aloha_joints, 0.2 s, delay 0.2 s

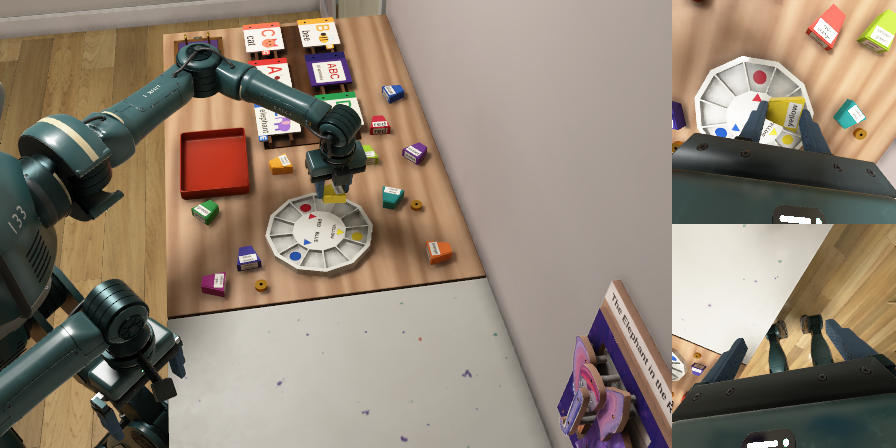R joints 104 14 -84 93 -76 98 -100, 417 3 227, 0 0 -100, 0 -100 0, 110. L joints 89 96 -94 91 -98 95 -41, 295 612 84, -18 12 -98, 59 81 -1, 44. Torso joints 319. Base. Camera 948 -281 1173, -40 55 -73, 81 58 0
[1.561, 1.679, -1.646, 1.587, -1.712, 1.655, -0.721, 0.40, 1.810, 0.248, -1.474, 1.617, -1.330, 1.712, -1.744, 1.00, 0.319, 0.000, 0.000, 0.000]

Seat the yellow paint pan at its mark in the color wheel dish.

[1.523, 1.497, -1.622, 1.517, -1.754, 1.591, -1.036, 0.37, 1.810, 0.249, -1.474, 1.617, -1.330, 1.712, -1.743, 1.00, 0.319, 0.000, 0.000, 0.000]
